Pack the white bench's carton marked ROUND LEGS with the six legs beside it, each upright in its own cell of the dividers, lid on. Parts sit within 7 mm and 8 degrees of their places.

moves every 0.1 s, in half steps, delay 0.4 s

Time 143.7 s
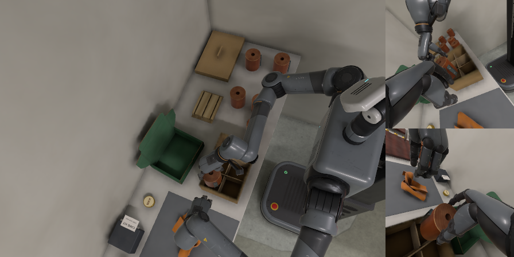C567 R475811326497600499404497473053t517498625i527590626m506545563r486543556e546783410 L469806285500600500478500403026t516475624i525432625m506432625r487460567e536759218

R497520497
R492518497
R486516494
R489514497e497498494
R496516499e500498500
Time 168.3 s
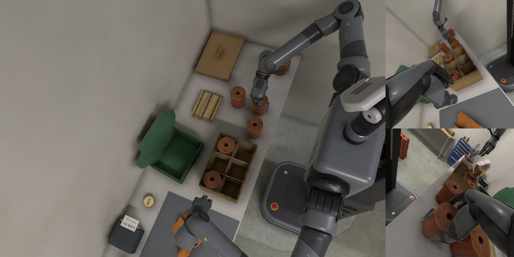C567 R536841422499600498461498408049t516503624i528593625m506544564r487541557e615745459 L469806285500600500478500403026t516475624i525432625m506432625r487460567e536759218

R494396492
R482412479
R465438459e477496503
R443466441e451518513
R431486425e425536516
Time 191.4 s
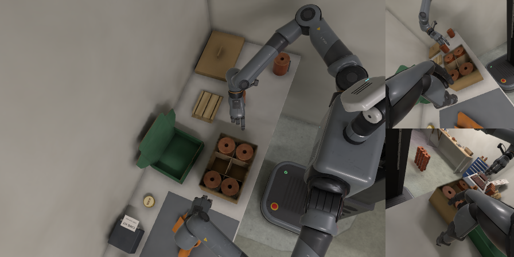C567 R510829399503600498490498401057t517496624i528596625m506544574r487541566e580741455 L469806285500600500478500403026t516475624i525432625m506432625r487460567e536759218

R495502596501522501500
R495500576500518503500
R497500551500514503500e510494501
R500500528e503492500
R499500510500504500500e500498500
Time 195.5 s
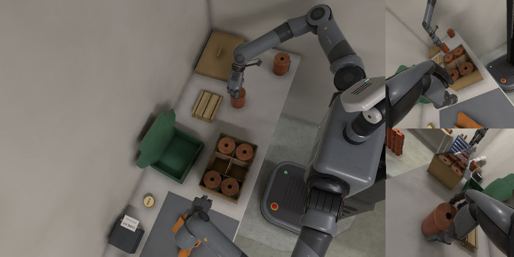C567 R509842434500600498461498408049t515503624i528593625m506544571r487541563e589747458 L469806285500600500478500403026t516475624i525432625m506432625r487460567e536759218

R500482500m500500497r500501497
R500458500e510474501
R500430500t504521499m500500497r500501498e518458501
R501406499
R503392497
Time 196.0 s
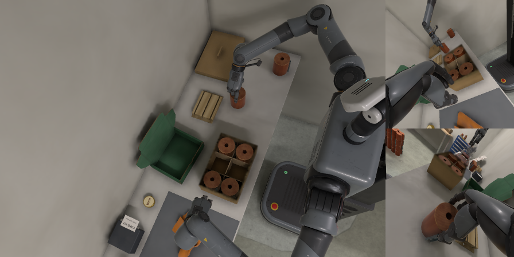C567 R508841434500600498461498408049t515503624i528593625m506544567r487541559e589746458 L469806285500600500478500403026t516475624i525432625m506432625r487460567e536759218

R497396489500504500500m500501499r500501499
R494412475500508500500
R489440449500514500500
R480464424503520500500e494474494
R474484404503526500500e482478493
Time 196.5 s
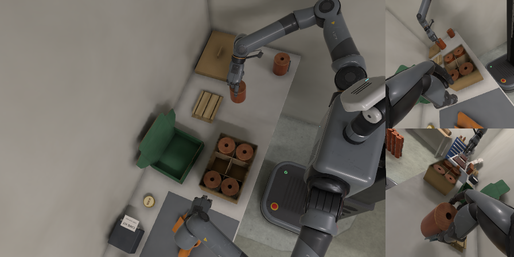C567 R508820434499600499461498408049t516503624i528593625m506544564r487542557e596735458 L469806285500600500478500403026t516475624i525432625m506432625r487460567e536759218

R471492395503530500500e473482493
R473496391503530500500e462484490
R473496391501530501500e449486486
R473496391501530501500
R473496388501530501500
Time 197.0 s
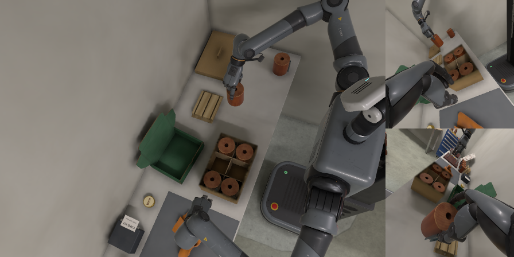C567 R503809416500600501445501417049t516503624i528593625m506545563r486543556e594729457 L469806285500600500477500403026t516475624i525432625m506432625r487460567e536759218

R473496388503532503500
R473498391504532501500
R471498390501530501500
R471496393501530501500
R471496393503532500500e406522435
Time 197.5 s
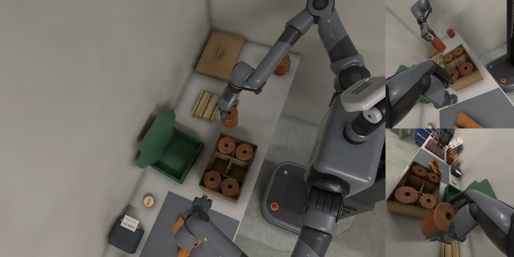C567 R496808387501600504424503435049t516503624i528593625m506545563r486543556e578728452 L469806285500600500478500403026t516475624i525432625m506432625r487460567e536758218

R473498391503532500500e408516422
R476502402503526503500e422516422
R481508425503522503500e442518434
R489512452501514501500e463512452
R496512479500506500500
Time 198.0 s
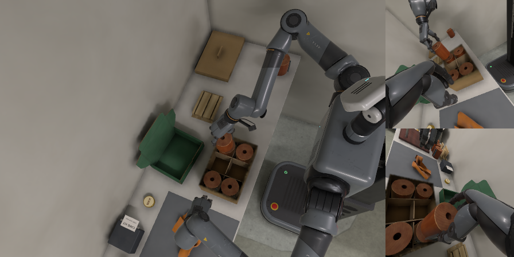C567 R488808358503600508408506460049t516503624i528593625m506545563r486543556e553735437 L469806285500600500478500403026t516475624i525432625m506432625r487460567e536759218

R500508494
hold
R500500500
hold
hold
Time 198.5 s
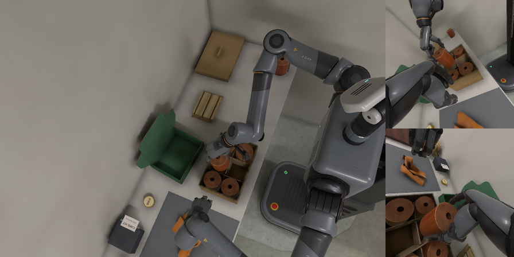C567 R484811343503599510404505474049t517503624i528593625m506545563r486543556e543738426 L469806285500600500478500403026t516475624i525432625m506432625r487460567e536759218

R503498500
hold
hold
R500498500500502500500
R500508503504502501500
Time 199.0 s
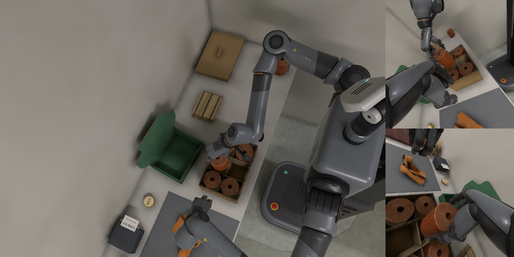C567 R483811343503600509404505474049t517503624i528593625m506545563r486543556e543738426 L469806285500600500478500403026t516475624i525432625m506432625r487460567e536759218

R501518504507500504500
R500526503506500503500
R499526501
R494524503
R490518504
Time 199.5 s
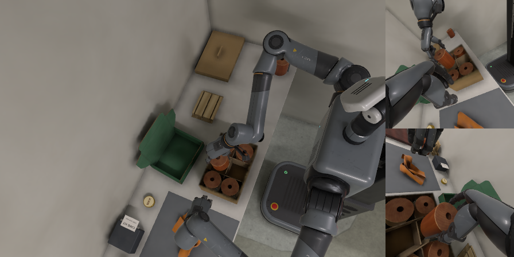C567 R484813344502599511403505475049t517503624i528593625m506545563r486543556e543739425 L469806285500600500478500403026t516475624i525432625m506432625r487460567e536759218

R493514504
R497512500
R499510496
R499508496499500501500
R500510503494500503500
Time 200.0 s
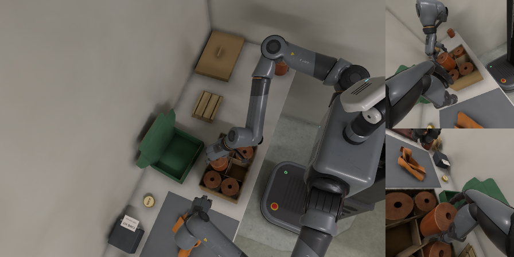C567 R482820345501599513403505475049t517503624i528593625m506545563r486543556e542743424 L469806285500600500478500403026t516475624i525432625m506432625r487460567e536759218

R504514510490500504500
R510522513489500509500e517522525
R513530513492500511500
R513540507494500508500
R510550501499500504500
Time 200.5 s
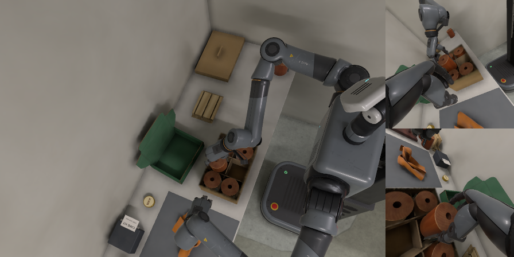C567 R482823345500599510403503475049t517503624i528593625m506545563r486543556e543747426 L469806285500600500478500403026t516475624i525432625m506432625r487460567e536759218

R504550499
R500544500
R499534501499500499500e500518494
R497526503497500497500e500508497
R500514500
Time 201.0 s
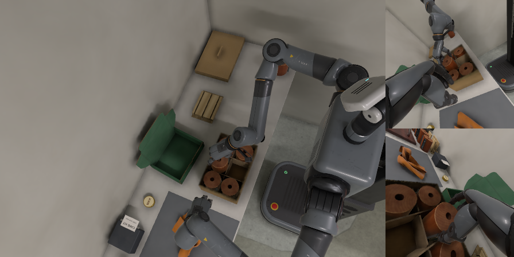C567 R484834346494600505403495474049t517503624i528593625m506545563r486543556e546757429 L469806285500600500478500403026t516475624i525432625m506432625r487460567e536759218

hold
hold
hold
R500498500
hold
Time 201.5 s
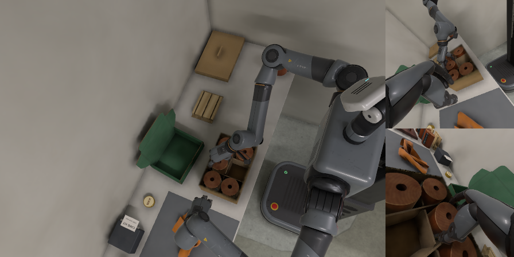C567 R484841346495600504403496474049t516503624i528593625m506545563r486543556e546760427 L469806285500600500478500403026t516475624i525432625m506432625r487460567e536758218

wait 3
Rt505521500
hold
hold
Rt502515500i498486500 L503500500
R500500500t500504500i499496500 L508500500
Rt499500500i500501500 L508500500
Rt500499500i500501500 L508500500
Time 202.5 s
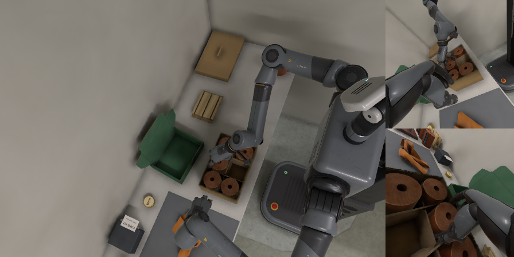C567 R484841346495600504403497474049t517503624i528593625m506545563r486543556e546760427 L469806285500600500478500403026t516475624i525432625m506432625r487460567e536758218

Rt500498500i500502500
Rt500497500i500502500 L503498500
R503490500 L503498500
R501476501
R501458507t501498500m500500502r500499502
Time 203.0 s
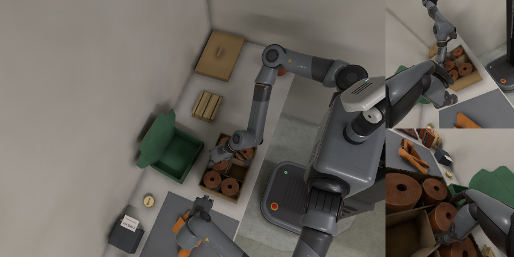C567 R484841346495600504403496474052t516501623i528595625m506545563r486543556e546760427 L471806285500600500478500403026t516475624i525432625m506432625r487460567e537759217

R503446517t501498500i500499500m500499503r500499503
R507448538500502500500i500498500m500500506r500498506e518458532
R511460565500504500500m500500506r500498506e534456548
R516480589500506500500m500500506r500499505
R517494605500508500500m500500505r500500504
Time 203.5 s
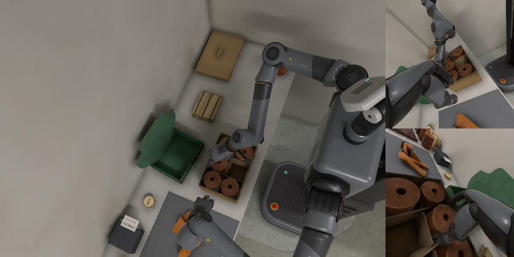C567 R484835347495600504403496474057t516498623i528597625m506545564r487542557e547755430 L471806285500600500478500403026t516475624i525432625m506432625r487460567e538759217

R519500609499508499500r500500503
R520502610499506499500i500501500m500500502e572478555
R519502609500506500500e574472548
R519502609501506499500m500500501
R519502609500506497500
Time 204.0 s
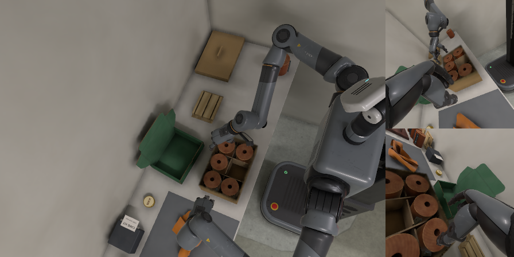C567 R488828369495600504402496480056t517497623i528595625m506544573r487540565e562748446 L471806285500600500478501403026t516475624i525432625m506432625r487460567e538759217

R519500609499508499500
R519502609500508500500
R517502610500508500500e564476515 L500500500
R517500610500508500500e554472508
R519500609500506500500
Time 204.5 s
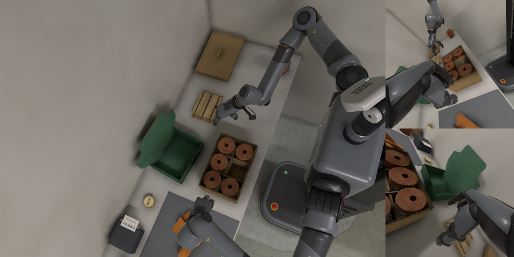C567 R494828401496600503401497486057t517497623i528596625m506544575r487540566e582742456 L471806285500600500478501403026t516475624i525432625m506432625r487460567e538759217

R519500609500506500500
R520500607499506499500
R520500607499508499500
R524500603500508500500
R541500592500508500500
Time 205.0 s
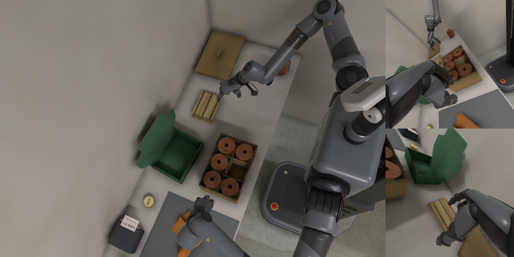C567 R499829431496600503400496493057t517497623i528596625m506544575r487540566e598736459 L471806285500600500478500403026t516475624i525432625m506432625r487460567e538758217

R558500578500510500500
R579502559500510500500
R595502546500510500500
R603504541499510499500
R603504541499512499500
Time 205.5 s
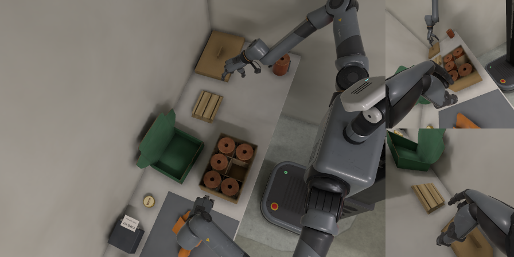C567 R507829455497600502400497499057t517497623i528596625m506544575r487540566e609731458 L471806285500600500478500403026t516475624i525432625m506432625r487460567e538758217

R602502539499512499500
R602504539499512499500
R602504539499510499500
R599502539499510499500
R588502534499510499500e541480467
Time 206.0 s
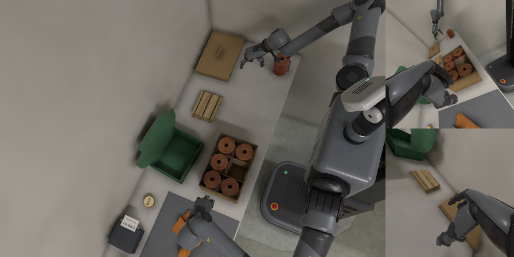C567 R533829467497600502401497510057t517497623i528596625m506544575r487540566e632728452 L471806285500600500478500403026t516475624i525432625m506432625r487460567e538758217

R572502530501508499500e527480473
R559502522501506499500e517484480
R550502518499504499500
R534500514499502499500
R517500506499502499500
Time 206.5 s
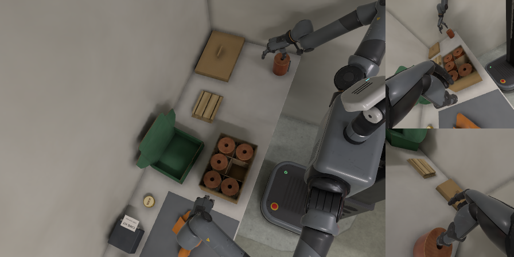C567 R559829477497600501402497520057t517497623i528596625m506544575r487540566e644722443 L471806285500600500478500403026t516475624i525432625m506432625r487460567e538759217

R506500503
hold
hold
hold
hold
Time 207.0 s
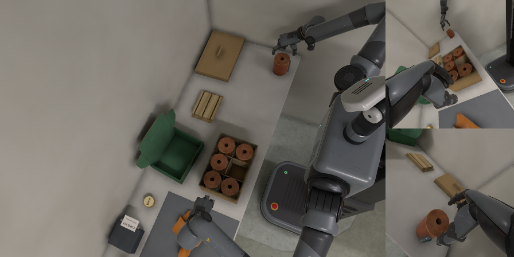C567 R569830480497600500403497523057t517497623i528596625m506544575r487540566e648721440 L471806285500600500478500403026t516475624i525432625m506432625r487460567e538759217

hold
R500498500e504504496 L500498500e500504500
Re510514490 Le500512500
Re516522484 Le500518500
R501498499e518528482 Le499522499
Re518530482 Le499524499
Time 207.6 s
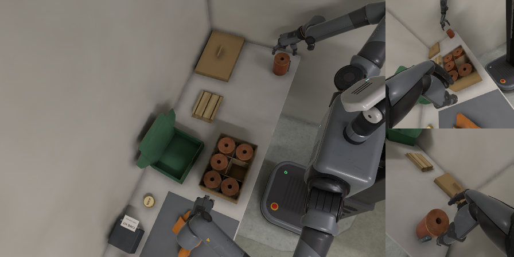C567 R569830480498600500403498523057t517497623i528596625m506544575r487540566e648722440 L471806285500600500478500403026t516475624i525432625m506432625r487460567e538759217

Re517530483 L500500500e499524499
R500500500e513526487 Le500520500
Re508520491 L500502500e500514500
Le501506499
hold
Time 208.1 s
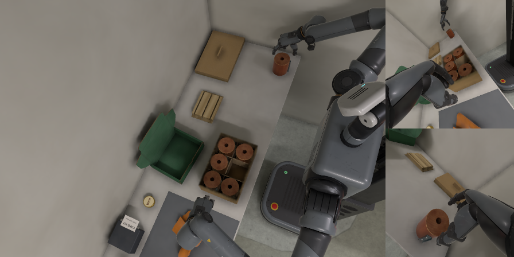C567 R569829480498600500403498523057t517497623i528596625m506544575r487540566e652729435 L471806285500600500478500403026t516475624i525432625m506432625r487460567e537765217

hold
R500502500 L500500500
hold
Rt500499500i500501500
R500504500t500493500i500506500
R499510499500502500500t500492499i501507499
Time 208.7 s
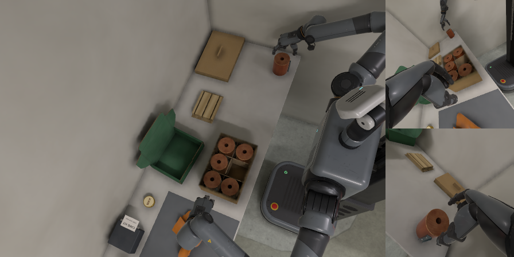C567 R569829480498600500403498523057t517497623i528596625m506544575r487540566e653731434 L471806285500600501478501403026t516475624i525432625m506432625r487460567e537767217

R499520499500506500500
R497526500500508500500
R497530500500506500500
R499530499500506500500
R499530499
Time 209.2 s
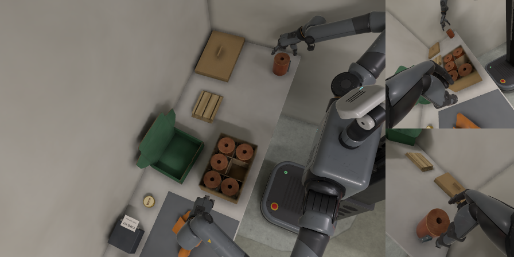C567 R569831480498600500403498524067t517490623i529602625m506544575r487540566e652731435 L471806285500600500478501403026t516475624i525432625m506432625r487460567e537766217

R500530497
R500524500
R501518501
R500510500
hold
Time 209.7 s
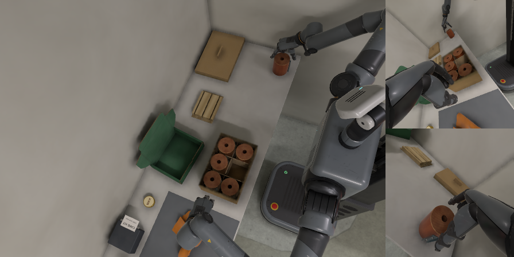C567 R568840480498600500404498529067t517489622i528599626m506544575r487540566e647731440 L471806285500600500478501403026t516475624i525432625m506432625r487460567e537767217

Ri500505498
Ri500506498
Ri500504499
Rt500503501i500502499
hold
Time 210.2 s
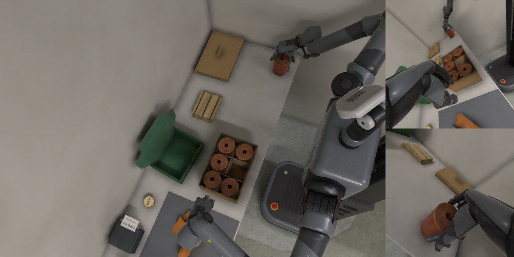C567 R568843480498600500404498529067t517489622i528600625m506544575r487540566e649735440 L471806285500600501478501403026t516475624i525432625m506432625r487460567e537767217

R500500500t500504501
Rt500505501
Rt500505500
Rt500505500
Rt500504500
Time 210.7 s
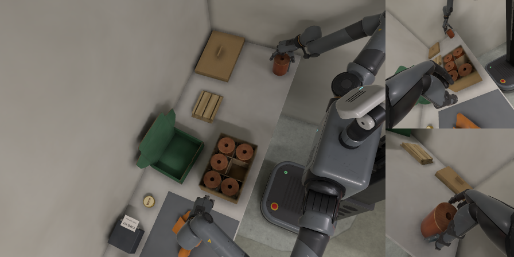C567 R568843480498600500404498529065t517492623i529602624m506544575r487540566e649735440 L471806285500600500478501403026t516475624i525432625m506432625r487460567e537767217

Rt500504500
Rt500505500
hold
Rt500505500
Rt500502500i500496501
Rt500508501i499490502m500500499r500500499
Rt501515501i499483503m500500497r500500497
Rt501522500i499479502
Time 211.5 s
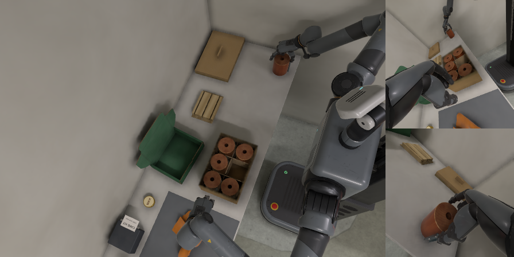C567 R568843480498600500404498529056t517501623i529602624m506544575r487540566e649735440 L471806285500600501478501403026t516475624i525432625m506432625r487460567e537766217

Rm500500497r500500497
Rt502521499i499482501m500500497r500500497
Ri499482501m500500497r500500497
Ri499482501m500500497r500500497
Rm500500497r500500497
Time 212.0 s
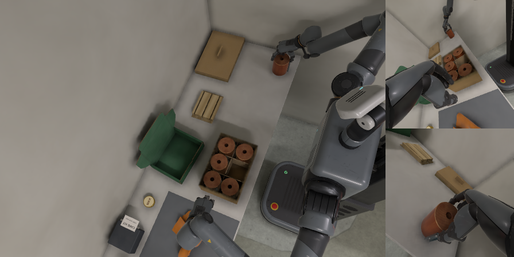C567 R568843480498600500404498529049t516504624i528594626m506544571r487540563e649735440 L471806285500600501478501403026t516475624i525432625m506432625r487460567e537767217

hold
R501492501m500500497r500501498
R501480501
R500462500m500500497r500501499e486454489
R499448499e487448482
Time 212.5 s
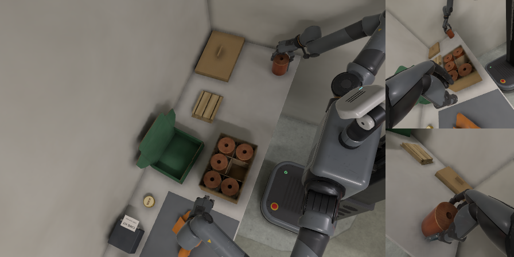C567 R568843480498600500404498529049t516505624i528595626m506544567r487540559e649735440 L471806285500600501478501403026t516475624i525432625m506432625r487460567e537767217

R499440496m500501498r500501499e506466475
R496422496e527478462
R499402496
R493400490500496500500
R479412479500490500500
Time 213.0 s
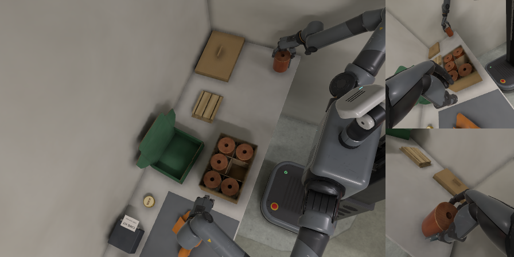C567 R568831480498600501404498529049t516504624i528595626m506545563r487542557e647726436 L471806285500600500478500403026t516475624i525432625m506432625r487460567e537767217

R457440463499482499500
R438468446499474499500
R423486435499466499500
R418494429499462499500
R418496427499462499500
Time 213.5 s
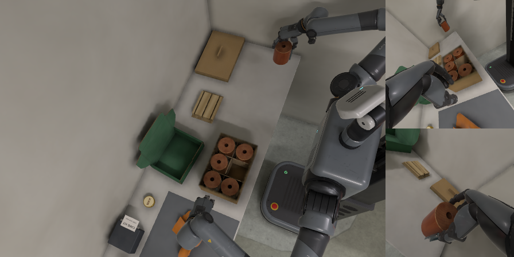C567 R564811476498600501402498522049t515504624i528594626m506545563r486542557e655725427 L471806285500600500478501403026t516475624i525432625m506432625r487460567e537767217

R418496427499464499500
R416496425499464499500
R415498427499462499500
R415498427499462499500t504520499
R418496427500462500500
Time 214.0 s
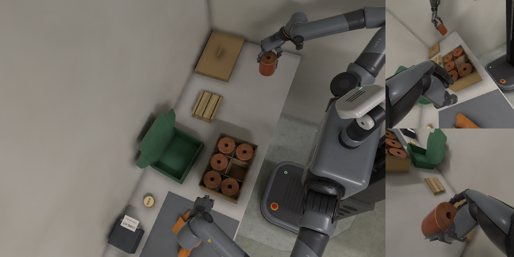C567 R540809455501600499401501485049t516504624i528595626m506545563r486542557e646729440 L471806285500600500478500403026t516475624i525432625m506432625r487460567e537767217

R418496424499462501500
R419496425497464500500
R421494424499464499500e397526527
R425496422500462500500e394520516
R440496415500462500500
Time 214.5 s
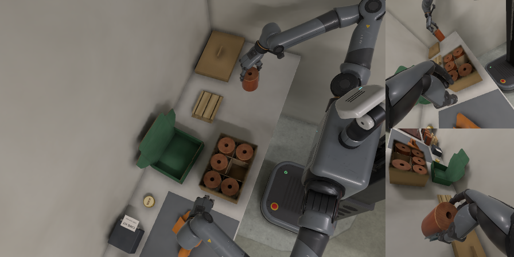C567 R517809435503600499413502450049t517504624i528595626m506545563r486542557e624737454 L471806285500600500478500403026t516475624i525432625m506432625r487460567e537767217

R463496407501462499500
R484494400501464499500
R497496393500464500500
R503496393500462500500
R504496391501462499500e433510485
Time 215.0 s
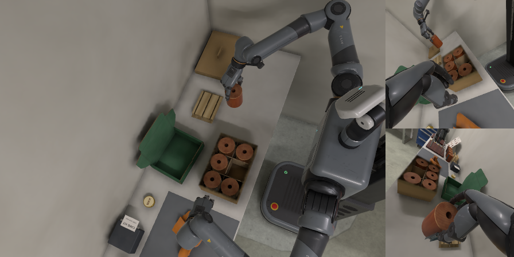C567 R501809415505600500434503425049t517504624i528595626m506545563r486542557e598744458 L471806285500600500478500403026t516475624i525432625m506432625r487460567e537767217

R503498390501462499500e426506478
R503498390500462497500e424506472
R504496391500462497500e418510463
R504496391500464500500e421510458
R505496390500464500500e421508449
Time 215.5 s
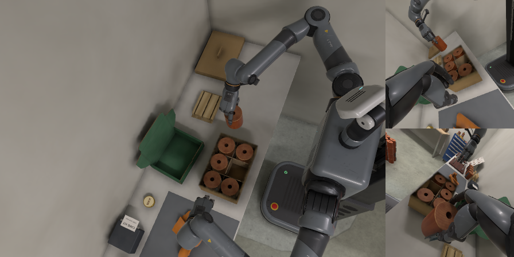C567 R501809386505600503464505407049t517504624i528595626m506545563r486542557e579747454 L471806285500600500478500403026t516475624i525432625m506432625r487460567e537767217

R504498391501462499500e421510441
R504496391501462499500e418514429
R504496391500464497500e425510422
R504504405499468499500
R504512425500474500500
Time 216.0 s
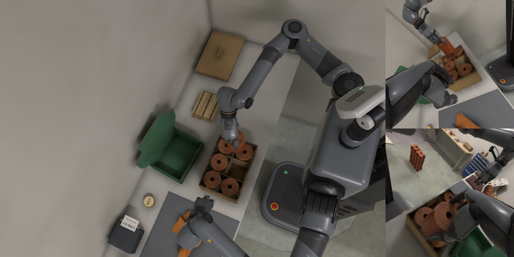C567 R502808357505600506499506400049t517504624i528595626m506545563r486542557e557749442 L471806285500600500478500403026t516475624i525432625m506432625r487460567e537767217

R501510453500484500500
R503512480
R501508496499498501500
hold
R500500500
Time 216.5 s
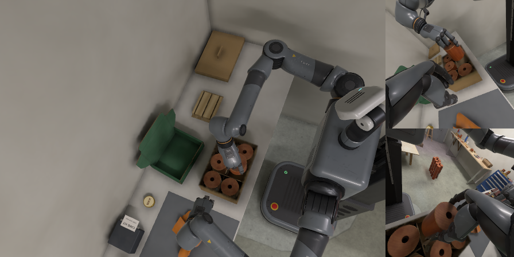C567 R502810334505600508526507404049t517504624i528595626m506545563r486542557e542753424 L471806285500600501478501403026t516475624i525432625m506432625r487460567e537767217

hold
hold
hold
R500498508
R496500516500500497500
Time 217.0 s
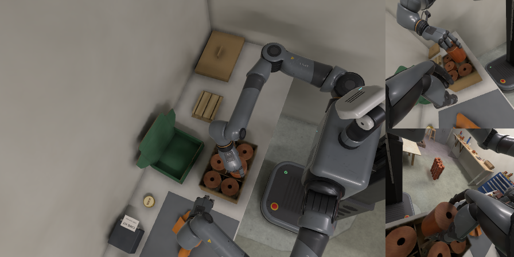C567 R502812333504600508527506404049t517504624i528595626m506545563r486542557e542754424 L471806285500600501478501403026t516475624i525432625m506432625r487460567e537767217

R497508511
R499516504
R500524500
R501526499e497504500
R508524497
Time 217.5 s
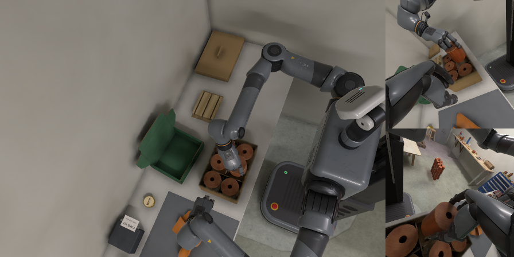C567 R501813335506600507527506404049t517504624i528595626m506545563r486542557e542755424 L471806285500600500478501403026t516475624i525432625m506432625r487460567e537767217

R513518496
R510514496
R503512497
R500510497
R500510497
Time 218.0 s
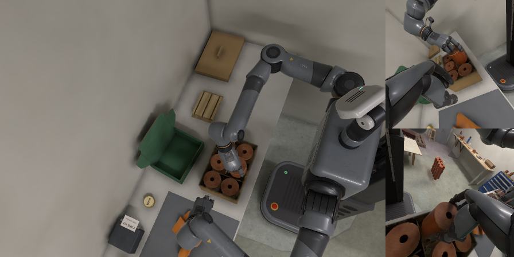C567 R503820335506600508527506404049t517504624i528595626m506545563r486542557e542757424 L471806285500600500478501403026t516475624i525432625m506432625r487460567e537766217

R501510501494500503500
R506512508490500504500
R503518514487502501500
R500530517487502499500
R496542513490500499500
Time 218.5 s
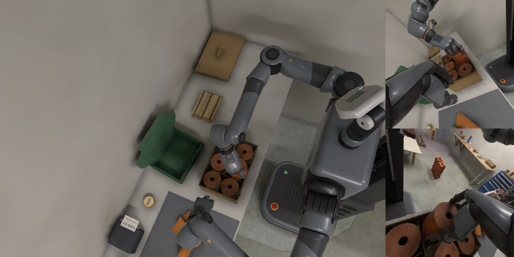C567 R503823334505600506527505404049t516504624i528594626m506545563r486542557e542759424 L471806285500600501478501403026t516475624i525432625m506432625r487460567e537766217

R496550507494500497500
R497548503499500499500e500522494
R500542500e499516493
R503534500500500503500e500510497
R506526500501500504500
